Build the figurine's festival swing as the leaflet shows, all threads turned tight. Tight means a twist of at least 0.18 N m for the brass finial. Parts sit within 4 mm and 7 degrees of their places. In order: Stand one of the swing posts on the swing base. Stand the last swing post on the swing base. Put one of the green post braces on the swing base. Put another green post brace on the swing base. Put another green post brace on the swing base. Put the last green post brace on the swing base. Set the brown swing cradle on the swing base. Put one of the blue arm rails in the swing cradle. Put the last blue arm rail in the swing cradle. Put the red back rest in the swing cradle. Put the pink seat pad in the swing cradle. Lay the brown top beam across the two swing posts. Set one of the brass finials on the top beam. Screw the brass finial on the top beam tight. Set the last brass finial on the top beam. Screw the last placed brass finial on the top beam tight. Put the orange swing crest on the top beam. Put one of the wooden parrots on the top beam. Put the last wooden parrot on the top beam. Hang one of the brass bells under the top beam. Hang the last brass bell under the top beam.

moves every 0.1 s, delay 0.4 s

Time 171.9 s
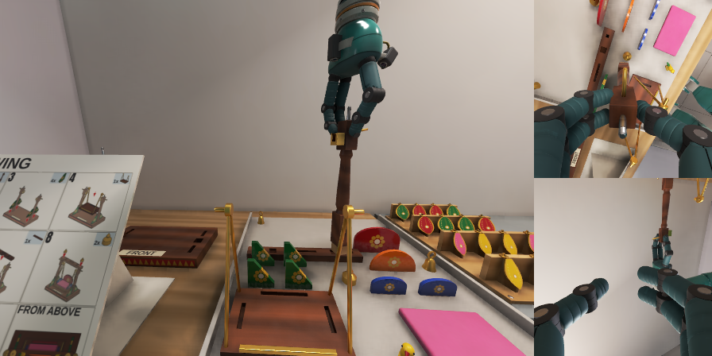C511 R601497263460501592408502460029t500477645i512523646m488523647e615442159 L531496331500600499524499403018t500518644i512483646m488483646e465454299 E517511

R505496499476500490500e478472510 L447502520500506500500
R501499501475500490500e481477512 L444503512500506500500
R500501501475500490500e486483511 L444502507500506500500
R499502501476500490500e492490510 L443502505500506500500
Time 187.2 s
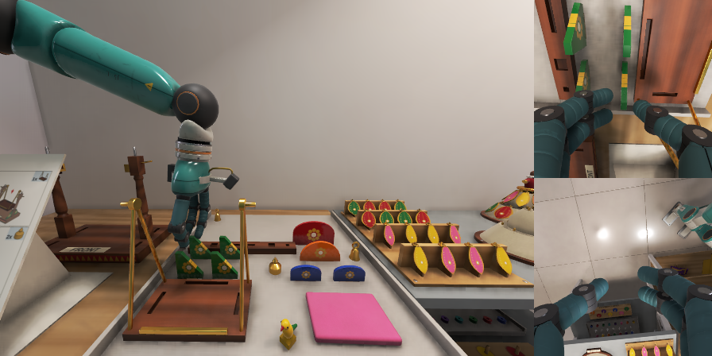C511 R615492198500600500400500509029t500476645i512523646m488523647e565415145 L461546329487599500498500400020t500519645i512482647m488482646e400458322 E546511

L499518500
L500513500
L499511499
hold
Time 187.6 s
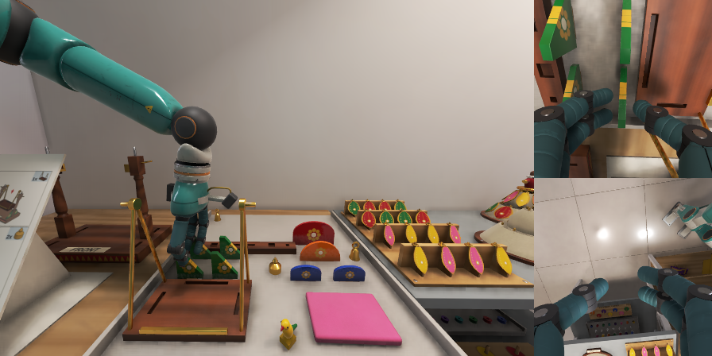C511 R615492198500600500400500509029t500476645i512523646m488523647e565415145 L460556328486599500498500400020t500519645i512482647m488482646e402461324 E546511

hold
hold
Lt500495500i500505500m500505500
hold
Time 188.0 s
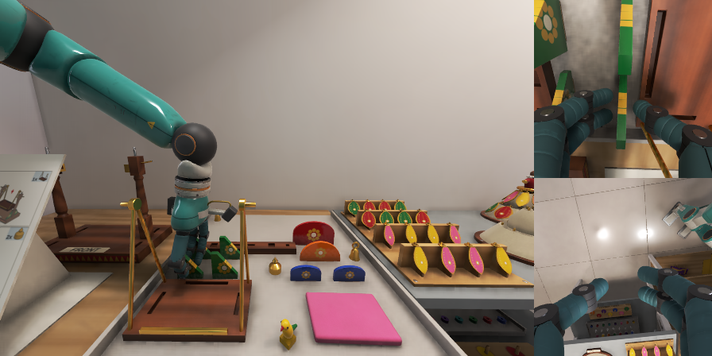C511 R615492198500600500400500509029t500476645i512523646m488523647e565415145 L459561328486599501498500400020t500519645i512482647m488482646e404463326 E546511

Lt500495500i500505500m500505500
Lt500495500i500505500m500505500
Lt500495500i500505500m500505500
Lt500495500i500505500m500505500
Lt500499500i500501500m500501500
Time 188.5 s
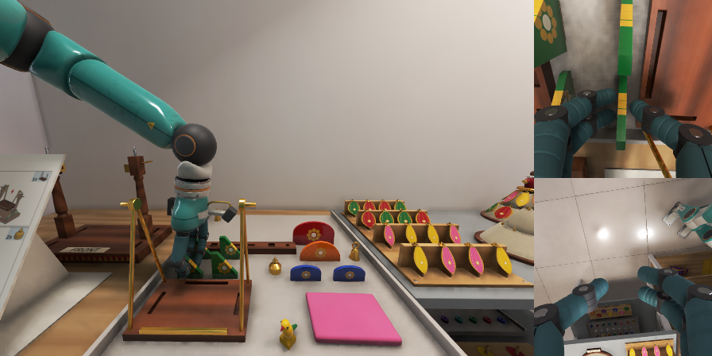C511 R615492198500600500400500509029t500476645i512523646m488523647e565415145 L459561328487599501498500400012t500515645i512486647m488486647e404463326 E546511

Lt500492496i500506497m500506497
Lt500485492i500512494m500512494
Lt500479489i500517492m500516492
hold
Lm500516493
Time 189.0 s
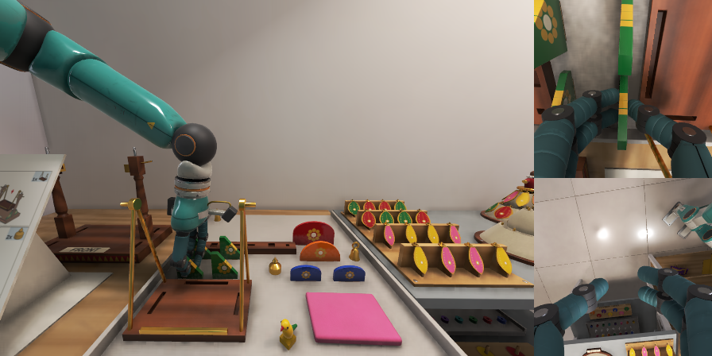C511 R615492198500600500400500509029t500476645i512523646m488523647e565415145 L459561328487599501498500400005t500511646i512489647m488489647e404463326 E546511

hold
hold
hold
hold
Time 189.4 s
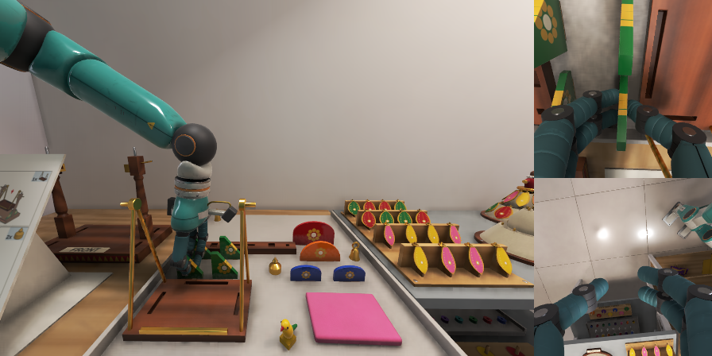C511 R615492198500600500400500509029t500476645i512523646m488523647e565415145 L459561328487599501498500400002t500510645i512490646m488490646e404463326 E546511

L500493500
L500485500
L500479500
L501475500
L500466500
L500456500
L499450500
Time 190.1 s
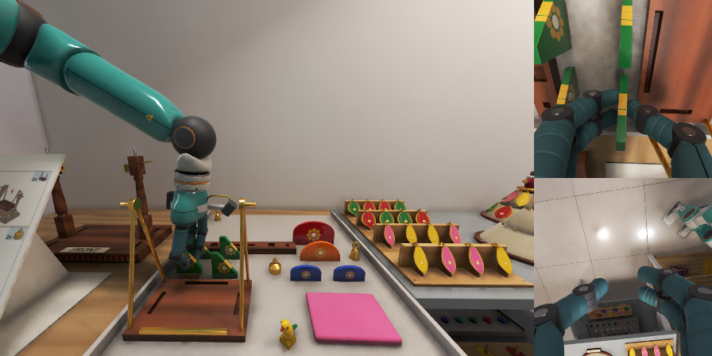C511 R615492198500600500400500509029t500476645i512523646m488523647e565415145 L459557328487599501498501400002t500510645i512490646m488490646e403462325 E546511

L496449500
L484456501
L470467501
L460486501
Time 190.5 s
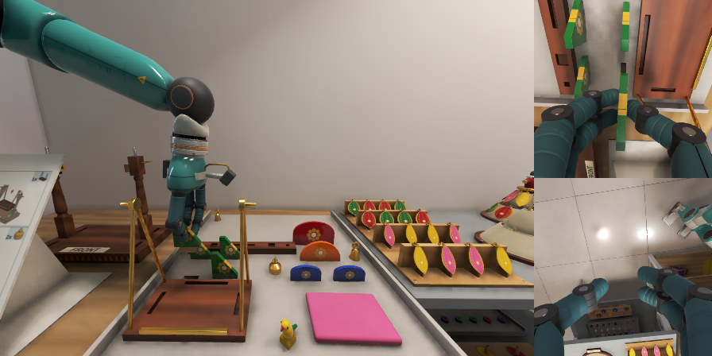C511 R615492198500600500400500509029t500476645i512523646m488523647e565415145 L459541328487599501498501400002t500510645i512490646m488490646e398457321 E546511

L459503501e473494466
L467509502
L479507502
L489504501500500500500
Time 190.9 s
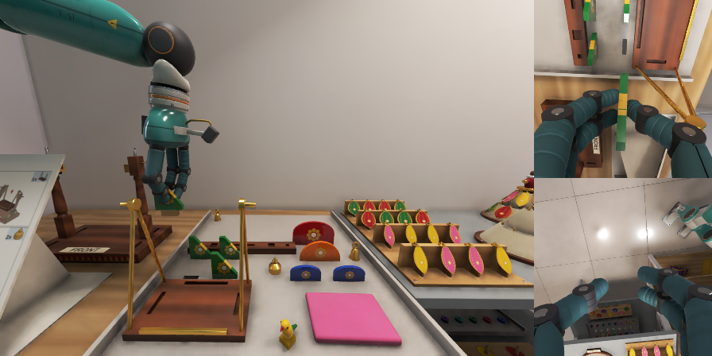C511 R615492198500600500400500509029t500476645i512523646m488523647e565415145 L450524329487599501498501400002t500510645i512490646m488490646e389451311 E546511

hold
hold
hold
B497502500
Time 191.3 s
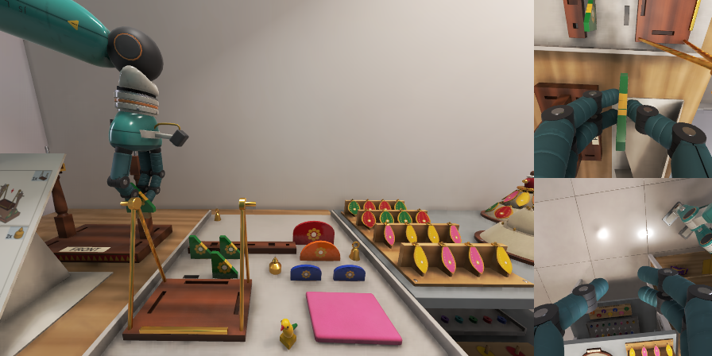C511 R615492198500600500400500509029t500476645i512523646m488523647e565415145 L438527329487599501498500400002t500510645i512490646m488490646e381448299 E546511

B489509500
B481515500
B478518500
B484514500
hold
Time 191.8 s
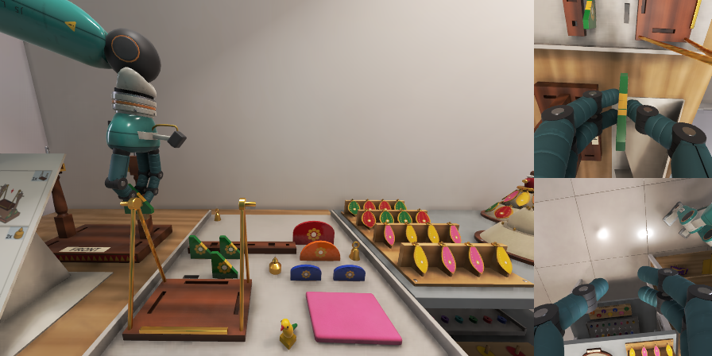C511 R615492198500600500400500509029t500476645i512523646m488523647e565415145 L438527329487599501498500400002t500510645i512490646m488490646e380448299 E546511

hold
hold
hold
hold
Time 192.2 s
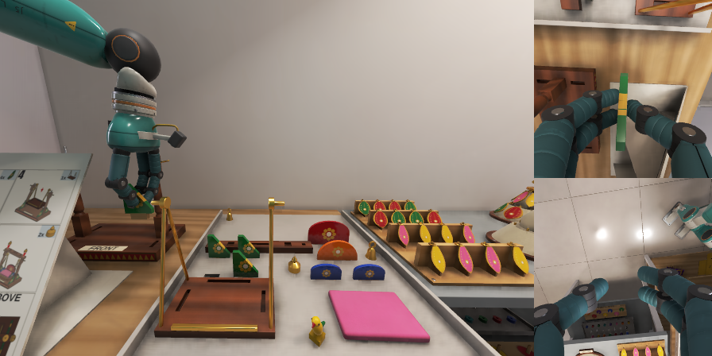C511 R614491198501600500400501509029t500476645i512523646m488523647e566415145 L438528329487599501498501400002t500510645i512490646m488490646e382448299 E546511

hold
hold
hold
hold
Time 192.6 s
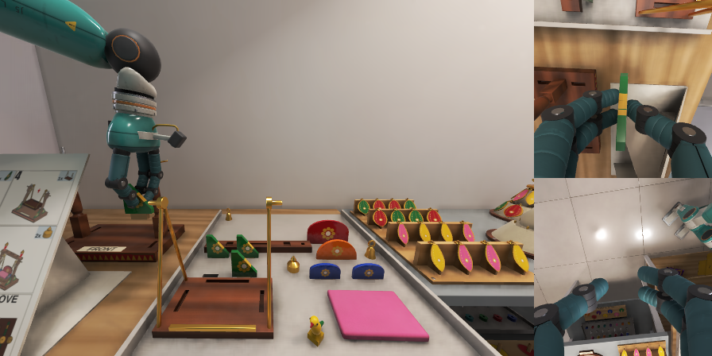C511 R615492198500600500400500509029t500476645i512523646m488523647e565414145 L438527329487599501498500400002t500510645i512490646m488490646e380448299 E546511

hold
L503493498500508500500
L509485496501517500500
L514476494502527499500
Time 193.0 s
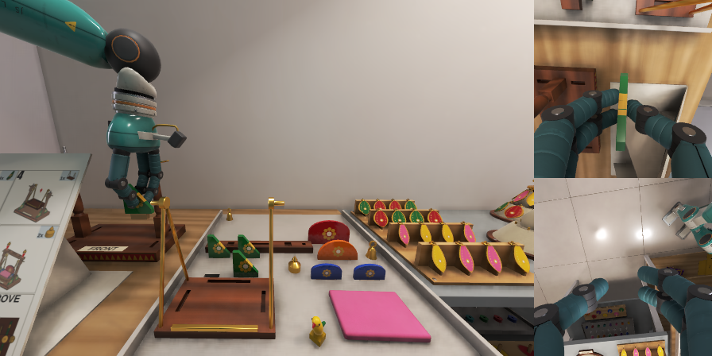C511 R615492198500600500400500509029t500476645i512523646m488523647e565415145 L438527329487599501498500400002t500510645i512490646m488490646e380448299 E546511

L517471492502534499500
L519468491501538499500
L519467492501539500500
L518467492502538499500e501506504
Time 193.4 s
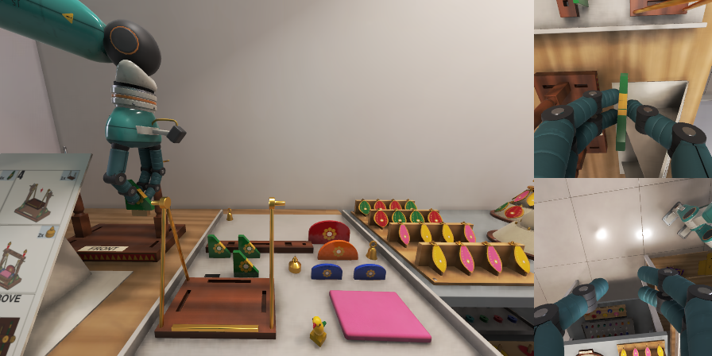C511 R615492198500600500400500509029t500476645i512523646m488523647e565415145 L440524329487599503486501401002t500510645i512490646m488490646e380448298 E546511

L517470492502535499500
L513477494501528500500
L509484496500519500500
L505492498500510500500
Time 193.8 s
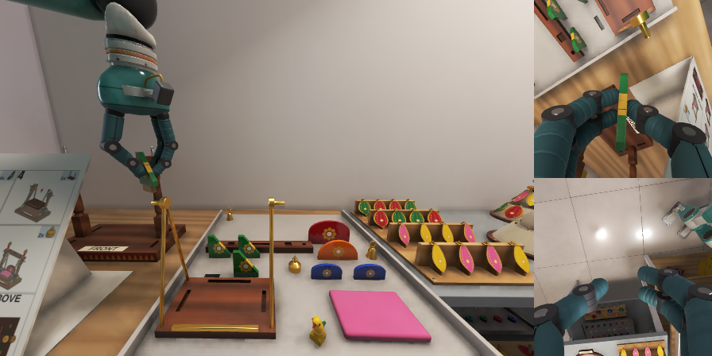C511 R615492198500600500400500509029t500476645i512523646m488523647e565415145 L447511325492599511437504422002t500510645i512490646m488490646e380448298 E546511

hold
hold
hold
B501499505
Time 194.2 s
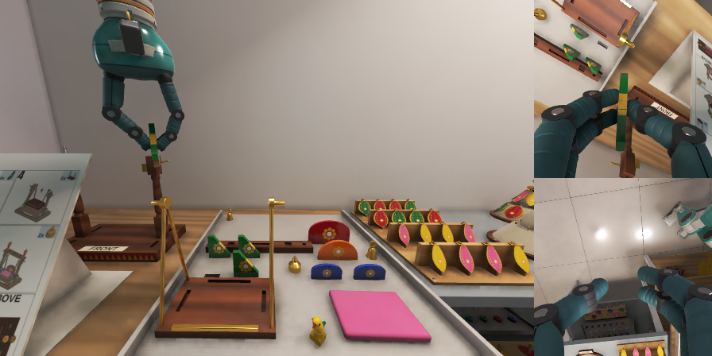C511 R615492198500600500400500509029t500476645i512523646m488523647e565415145 L453500323498599516411506455002t500510645i512490646m488490646e381450300 E546511

B504496518
B508491536
B511488552
B513486560
